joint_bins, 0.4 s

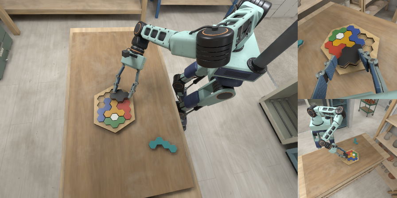R joints -61 79 -62 117 129 95 44, 496 276 71, 20 74 -65, 96 -27 0, 65. Torso joints 399. Base. Camera 409 640 719, -5 -47 -88, -99 -11 12

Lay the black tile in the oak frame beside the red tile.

128 133 130 127 133 129 127 102 128 128 128 128
